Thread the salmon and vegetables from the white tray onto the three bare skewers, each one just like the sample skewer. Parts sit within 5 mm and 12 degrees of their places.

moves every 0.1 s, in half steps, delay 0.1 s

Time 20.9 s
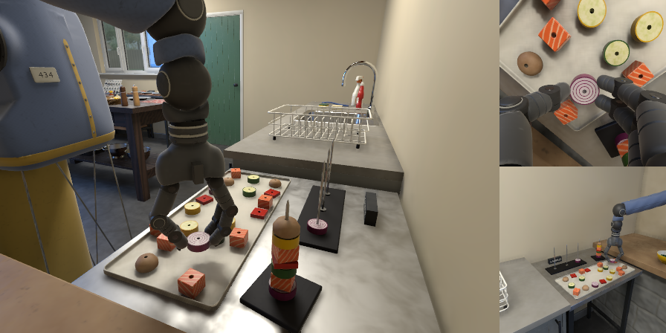C520 R476570351500600501589500545035t500471676i515528678m485529678e392453288

R573434551498474499500e564432565
R585450560498474499500e576440578
R585456560498474499500e573460575
R586456558500476500500e570476572
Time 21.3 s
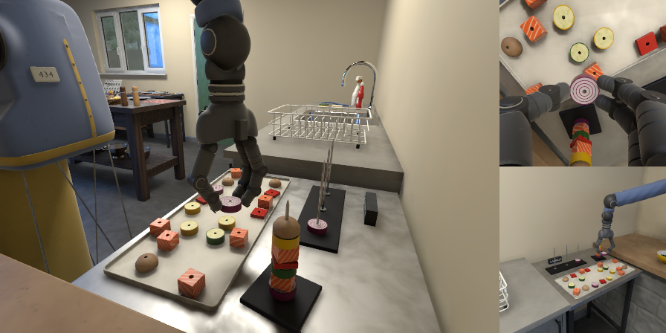C520 R492557361499600501579500562035t500471676i515528678m485529678e403439301

R584456555500476500500e568480573
R586456558501476498500e566480577
R587456561499476497500
R587456561499476497500
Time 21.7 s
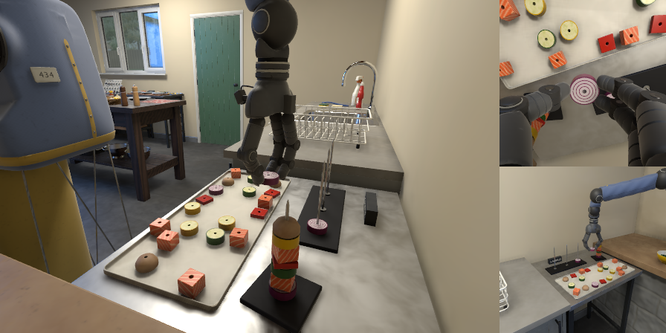C520 R511548373499600501566500575035t500471676i515528678m485529678e418433318

R586458562499476497500
R585458560499476497500
R584458557499476497500e557486603
R582468557501476498500
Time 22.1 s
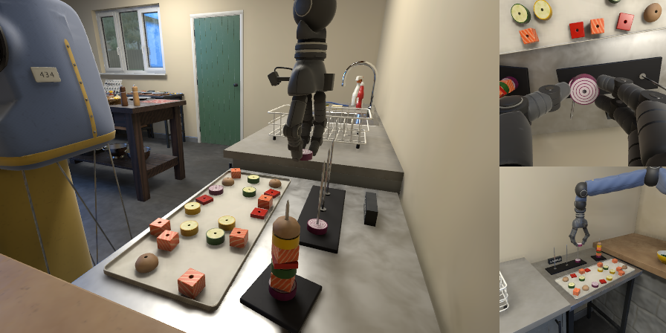C520 R532538388499600500549500587035t500471676i515528678m485529678e434428343

R577482553499478497500
R560496540499484497500
R539502529499490497500
R514502514
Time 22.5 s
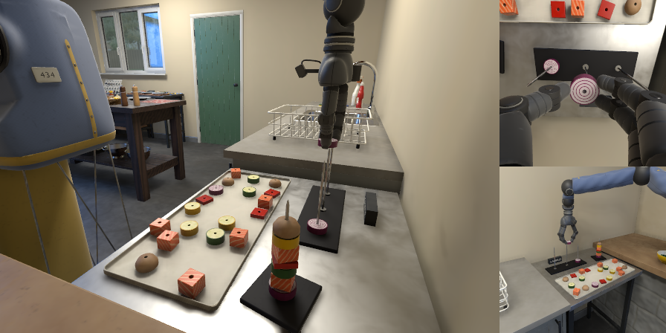C520 R546537397499600500538500593035t500471676i515528678m485529678e442430360

R501498504500498500500
R497496501
hold
R499498504499500497500
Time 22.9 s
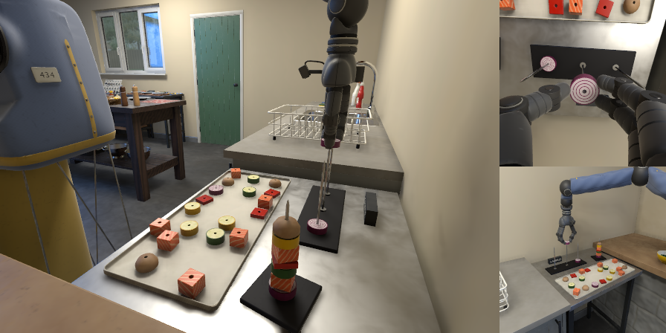C520 R546537397499600501537500593035t500471676i515528678m485529678e443430361

R497500501
R496502501
R495506502
R497508503
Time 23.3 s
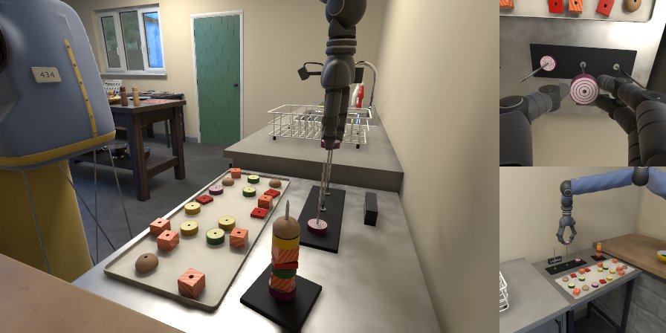C520 R546538397500600500537500593035t500471676i515528678m485529678e443430359

R499508504
R499508504
hold
R497498501
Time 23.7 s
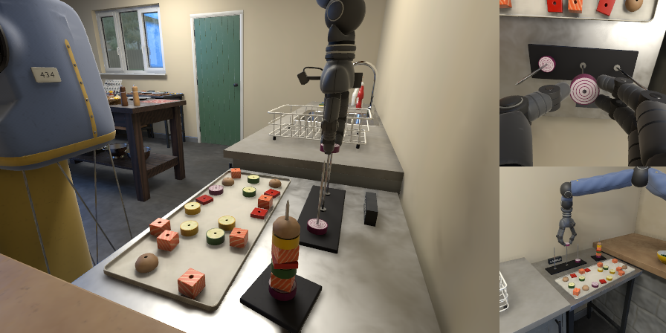C520 R546540397500600500537500593035t500471676i515528678m485529678e443432359

hold
hold
R499518504
R497542501498500499500
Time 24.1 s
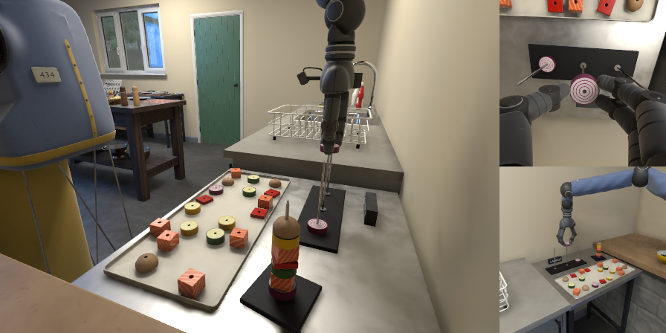C520 R546540397500600500537500593035t500471676i515528678m485529678e443432359

R496560501494500487500e501528473
R494564504490500475500e488520451
R490564505487500466500e483520445
R490566505487500464500e488526451
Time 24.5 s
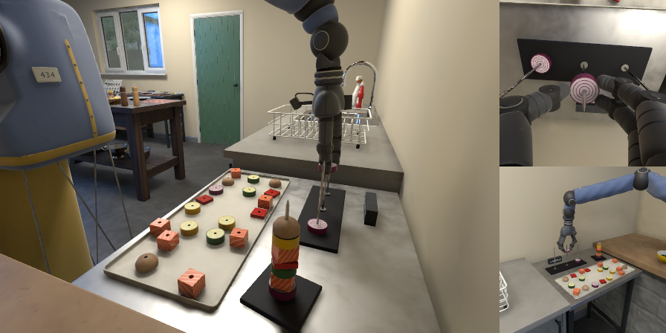C520 R545556397515599493537501593034t500471676i515528678m485528678e441436350

R492568506489500471500e497534467
R496568505492500480500e506538483
R497568503e512544491
R499558504499500496500e512542496
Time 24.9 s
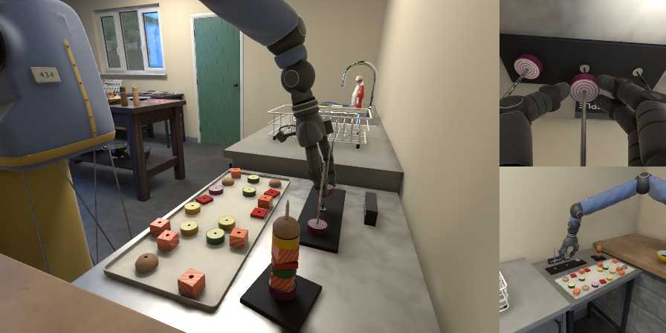C520 R545571397529595488537501593034t500472676i515528678m485528677e442443346

R497544501e511534500
R497526501i500496499
R497510503
Rt500502500i500497499m500500501
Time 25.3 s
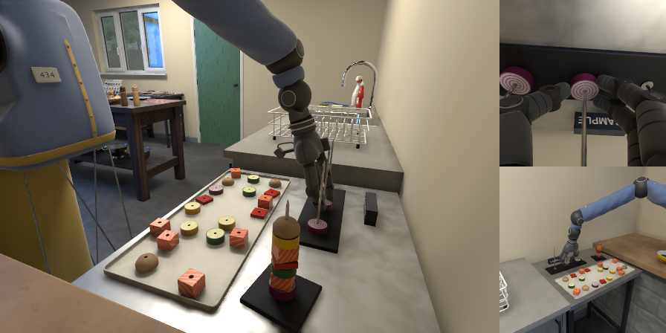C520 R545578397530595488537500593032t500472676i515528678m485526677e443447346

R499498502
hold
Rt500503500
hold
